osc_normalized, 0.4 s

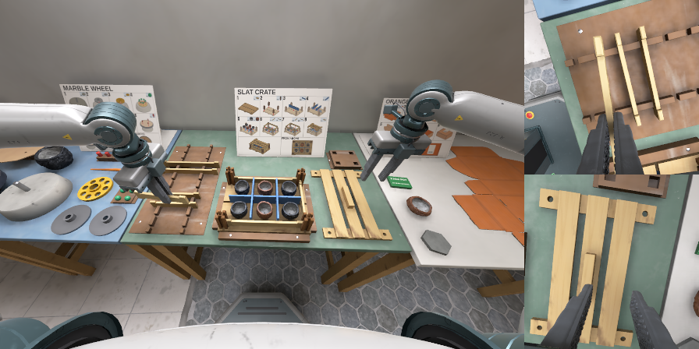R 510 -370 139, 0 0 -100, -3 -100 0, 50. L 435 294 126, 0 -1 -100, 99 -14 0, 7. Base. Head 0 49. Camera 132 0 582, 66 0 -75, 0 -100 0

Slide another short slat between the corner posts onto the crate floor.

[0.000, 0.000, 0.000, 0.000, 0.000, 0.000, 0.23, 0.038, -0.195, 0.221, -0.002, -0.004, -0.435, 1.00, 0.000, 0.000, 0.000, 0.000, 0.000]
